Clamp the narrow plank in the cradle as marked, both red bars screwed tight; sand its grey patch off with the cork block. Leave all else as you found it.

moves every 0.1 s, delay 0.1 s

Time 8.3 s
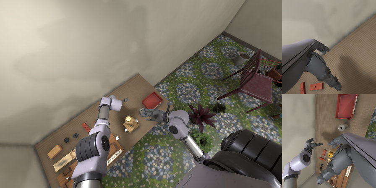C563 R506661298400508497506588547096t515488623i526605624m505606625r484606622l460602603e593643216 L448708333500600500563500422096t515512623i526395624m505394625r489460566l473462560e461607249 E462563

hold
hold
hold
hold
E505500
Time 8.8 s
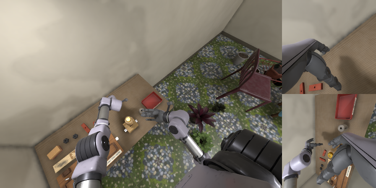C563 R506661298400508497506588547096t515488623i526605624m505606625r484606622l460602603e593643215 L449708333500600500563500422096t515512623i526395624m505394625r489460566l473462560e460607249 E462563

E522500
E549500
E581500
E613500
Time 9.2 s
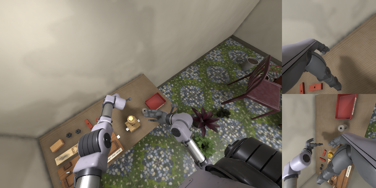C563 R513661298401508508511588546096t515488623i526605624m505606625r484606622l460602603e591643206 L460708338500600500554500416096t515512623i526395624m505394625r489460566l473462560e462607254 E468563

E638500
E655500
E665500
E665500
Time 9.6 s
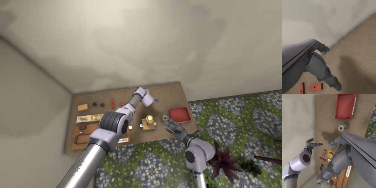C563 R542661286416508553531588536096t515488623i526605624m505606625r484606622l460602603e568643169 L513708347500600500509500400096t515512623i526395624m505394625r489460566l473462560e477607270 E496563

E654500
E635500
E609500
E578500
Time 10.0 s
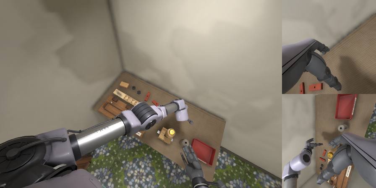C563 R566661251467508594547588509096t515488623i526605624m505606625r484606622l460602603e514643142 L581708316500600500445500417096t515512623i526395624m505394625r489460566l473462560e505607279 E534563

hold
hold
hold
hold
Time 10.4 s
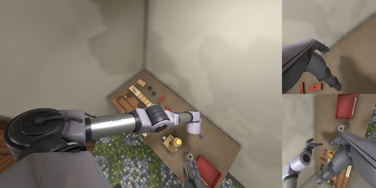C563 R568661234493508599547588496096t515488623i526605624m505606625r484606622l460602603e489643143 L600708293500600500425500434096t515512623i526395624m505394625r489460566l473462560e517607277 E550563

hold
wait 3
L501501504500499499500
L501502511501498496500
L501504521503497492500
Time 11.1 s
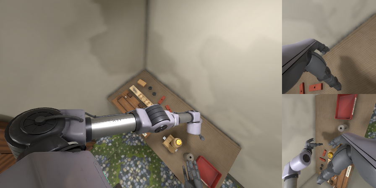C563 R568661233493508599547588496096t515488623i526605624m505606625r484606622l460602603e489643143 L601708292500600500425500434096t515512623i526395624m505394625r489460566l473462560e517608277 E550563

L502505531504496488500
L500507540505495484500
L497506546505495482500
L493505550505497480500e476529508
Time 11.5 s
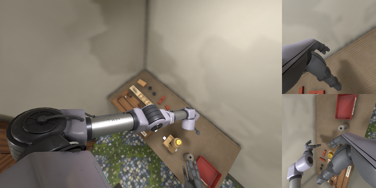C563 R568661233493509599547588496096t515488623i526605624m505606625r484606622l460602603e489643143 L602710305516599506430515430096t515512623i526395624m505394625r489460566l473462560e513613279 E550563

L486504552505499480500e472531507
L479502552505502481500e467532507
L471501550505505483500e463533505
L464500545504508486500e460533504
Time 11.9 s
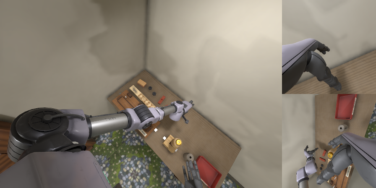C563 R568661233493509599547588496096t515488623i526605624m505606625r484606622l460602603e489643143 L597711326542590513438539431096t515512623i526395624m505394625r489460566l473462560e502625283 E550563

L456501538502510491500e457531503
L449503534500511496500e455528502
L441506530498511502500e454526501
L435508526497510508500e453523501
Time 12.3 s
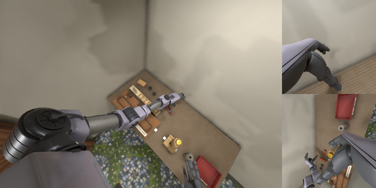C563 R568661233493509599547588496096t515488623i526605624m505606625r484606622l460602603e489643143 L583711341555583510437549440096t515512623i526395624m505394625r489460566l473462560e485637284 E550563

L430507523496507513500e453518500
L429505522496504516500
L427503521496500519500
L431500520497497520500
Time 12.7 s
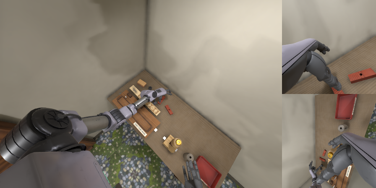C563 R568661233493508599547588496096t515488623i526605624m505606625r484606622l460602603e489643143 L551715352541591498422534447096t515512623i526395624m505394625r489460566l473462560e465645284 E550563

L434497519498494520500
L442493517500492517500
L449491515501491515500
L459490512502492513500
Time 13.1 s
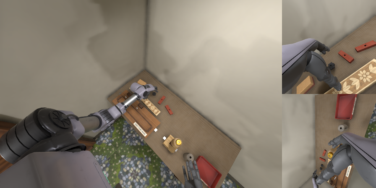C563 R568661233493508599547588496096t515488623i526605624m505606625r484606622l460602603e489643143 L522714359516599497420511441096t515512623i526395624m505394625r489460566l473462560e449648284 E550563

L469491510502493510500
L480493506501495506500
L489496503501497503500
hold
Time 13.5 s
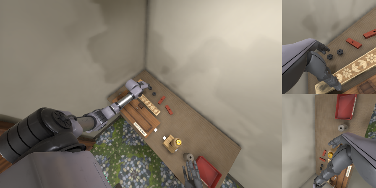C563 R568661233493508599547588496096t515488623i526605624m505606625r484606622l460602603e489643143 L508710363502600500425501433096t515512623i526395624m505394625r489460566l473462560e441648283 E550563

hold
hold
hold
L500506500t500498501i500502501m500502500
L500513500t500495501i499505501m500506500
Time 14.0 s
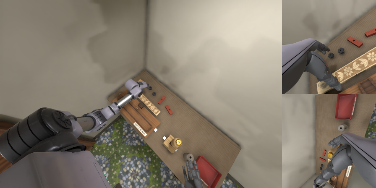C563 R568661233493508599547588496096t515488623i526605624m505606625r484606622l460602603e489643143 L506710363500600500426500432096t515512623i526395624m505394625r489460566l473462560e441648283 E550563

L500525500500500501500t500491501i499509501m500509500
L500535499i499510500m500511500
L501539499t500494500i500504500m500505500
L500535500t500495500i500504500m500505500
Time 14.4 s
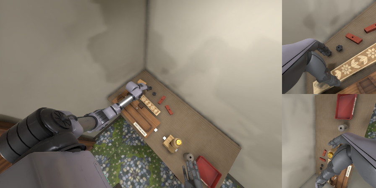C563 R568661233493508599547588496096t515488623i526605624m505606625r484606622l460602603e489643143 L506719363499600500426500432085t515504624i525404626m505403625r489460566l473462560e445648283 E550563

L500526500500500500500t500491501i500503500m500504500r500500499l500500499
L500514499t500498500i500501500m500501500r500499500l500500499
L500506500t500497500i500501500m500501500r500499500l500500501
Lt500502500r500500501l500500501
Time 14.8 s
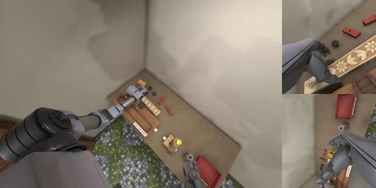C563 R568661233493508599547588496096t515488623i526605624m505606625r484606622l460602603e489643143 L506730363500600500426500432073t515497625i525408626m505408625r489460566l473462559e450647285 E550563

hold
hold
L500503500
L500507500
L500513499
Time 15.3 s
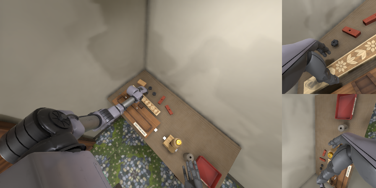C563 R568661233493508599547588496096t515488623i526605624m505606625r484606622l460602603e489643143 L506731363499600500426500432075t515499625i525408626m505408625r489460567l473462560e451647285 E550563

L500518500500499500500
L500522500
L500521500i500501500m500502500
L500516499t500496500i500504500m500505500
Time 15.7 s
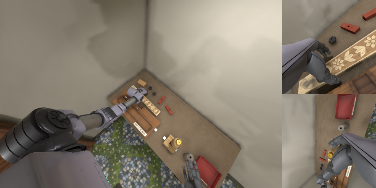C563 R568661233493509599547588496096t515488623i526605624m505606625r484606622l460602603e489643143 L506738363499600500427499432075t515499625i525409626m505408625r489460567l473462560e456646288 E550563

L500510499t500493500i499508500m500508500
Lt500490500i499510500m500510500
Lt500490500i499511500m500511500
Lt500490500i499510500m500511500
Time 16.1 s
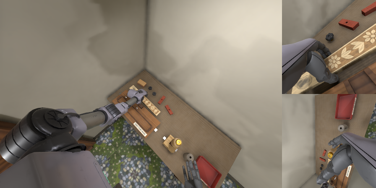C563 R568661233493508599547588496096t515488623i526605624m505606625r484606622l460602603e489643143 L506743363499600500427499432064t515494625i524414626m505415625r489460567l473462560e461643291 E550563

Lt500496500i500501500m500502500r500500499
Lt501482498i500506499m500507498r500500497l500500498
Lt502468494i499512498m500512496
Lt502465492i499516497m500515495r500500497l500500497
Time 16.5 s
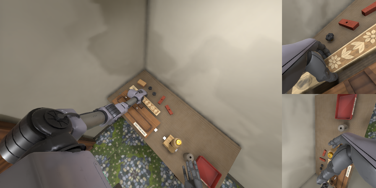C563 R568661233493508599547588496096t515488623i526605624m505606625r484606622l460602603e489643143 L506743363499600500427499432054t515490625i523420626m505421626r489460565l473462559e460643291 E550563

L500500501t503463490i498520496m500520494r500500497
Lr500500497l500500498
Lr500500497l500500498
L500500500r500500497l500500498
